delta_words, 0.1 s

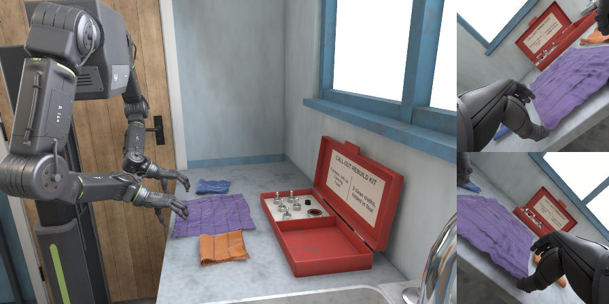R -190 461 845, 34 94 4, 93 -34 11, 56, tips 13 5 105, 17 73 106, 3 74 105, -10 75 102, -23 76 91. L -210 461 1046, 34 94 4, -93 34 -10, 56, tips 13 -5 104, 17 -74 105, 3 -74 105, -10 -74 102, -23 -76 92. Base. Camera 514, -1 28 96, 100 5 0

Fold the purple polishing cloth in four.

R left 17 down 10 near 3 cw 1 tipright 2 close 1t500499500i500500500m500500500r500499500l500501499 L left 17 down 10 near 3 tipright 2 open 1t500500500i500500500m500501500r500500500l500500500 B500500500
